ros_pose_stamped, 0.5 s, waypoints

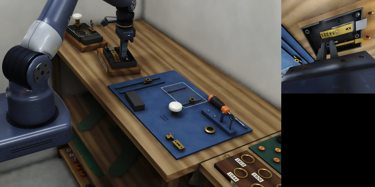R 529 268 73, 0 0 -100, 19 98 0, 13. Base. Camera -147 -972 755, 45 72 -53, 87 -50 7
pose: {position: {x: 0.5294, y: 0.2680, z: 0.0727}, orientation: {x: -0.093, y: -0.996, z: -0.001, w: 0.001}}
gripper: {position: 0.0128}
base: {forward: 0.0000, left: 0.0000, turn_left: 0.000}

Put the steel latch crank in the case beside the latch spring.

pose: {position: {x: 0.5289, y: 0.2665, z: 0.0717}, orientation: {x: -0.094, y: -0.996, z: -0.001, w: 0.001}}
gripper: {position: 0.0000}
base: {forward: -0.0002, left: 0.0001, turn_left: 0.000}
